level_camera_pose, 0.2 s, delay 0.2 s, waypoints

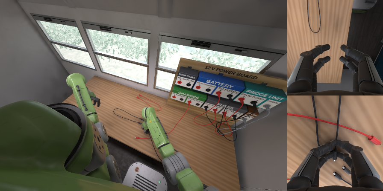R 39 813 311, 2 100 -5, -92 0 -40, 0, tips 18 -1 147, 18 8 147, -18 10 145, -18 -11 144. L -362 606 402, 0 100 0, -38 0 -92, 26, tips 18 21 147, 18 -21 147, -18 -21 147, -18 21 147. Base. Camera 828, 0 76 65, 100 0 0
R510703328502600495408500460000t500500500i500500500m500500500r500500500 L410652350500600500462500408026t500500500i500500500m500500500r500500500 B500500500

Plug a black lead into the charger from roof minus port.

R514686327503600494408500460000t500540465i500447447m500451455r500549458 L410651350500600500462500408025t500499500
